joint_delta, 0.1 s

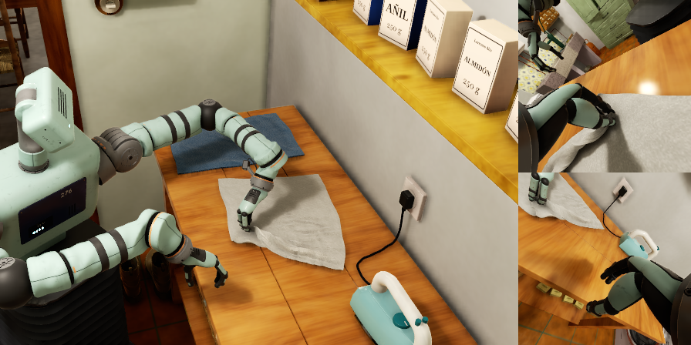R joints 115 33 -78 88 99 -68 58, 548 110 954, 0 0 -100, 69 73 0, 46, tips 13 10 105, 18 69 105, 4 68 105. L joints 16 91 1 102 151 -89 -41, 436 386 877, 0 0 -100, -18 98 0, 0, tips 12 -32 106, 20 -44 106, 1 -43 107. Torso joints 144. Camera 1198 -520 1924, -50 63 -59, 76 64 4

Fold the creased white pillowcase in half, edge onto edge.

R500500500499500500500499t500499500i500500500m500500500 L503502497502496504506501t503474489i496514493m503510494
